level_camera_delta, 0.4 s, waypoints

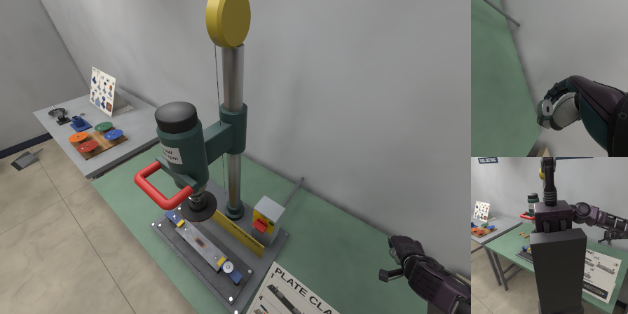R 499 620 219, 41 91 9, 20 -19 96, 29, tips 13 18 105, 20 59 105, 5 60 105, -8 36 47, -18 35 43. Base. Camera 790, 0 69 73, 100 0 0

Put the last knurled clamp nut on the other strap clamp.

R451363439490491508485t500515497i499494498m501492497r500500500l501499501 B500500500
